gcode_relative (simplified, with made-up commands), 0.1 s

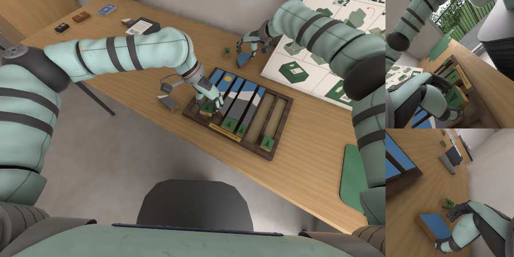R 750 -205 841, 15 -13 -98, 66 75 0, 49, tips 13 8 104, 21 70 105, 5 70 106. L 441 -32 866, -2 -3 -100, 30 95 -4, 37, tips 13 -15 105, 20 -64 105, 5 -64 105. Base. Camera 194 3 1239, 41 3 -91, 5 -100 -1

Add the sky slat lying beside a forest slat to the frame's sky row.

T1 G91 G1 X0.2 Y-0.4 Z-0.2
T2 G91 G1 X-0.3 Y-0.4 Z-2.9 A-0.2 B-0.1 C-2.0 S21.9
